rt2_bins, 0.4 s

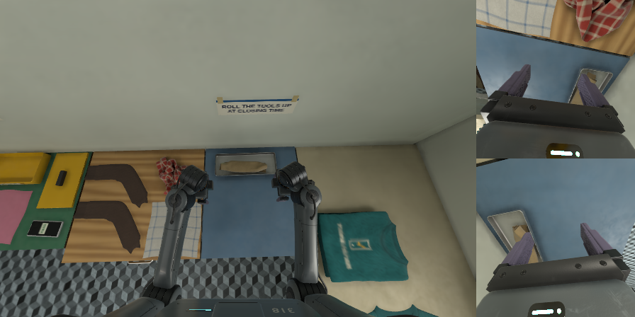R 373 -176 160, 0 0 -100, -100 -4 0, 93. L 362 142 160, 1 0 -100, 100 3 1, 94. Base. Head 0 69. Camera 216 0 919, 36 0 -93, 0 -100 0

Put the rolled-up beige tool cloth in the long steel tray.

0 125 128 129 128 128 128 2 125 129 129 128 128 128 1 128 128 128 128 128
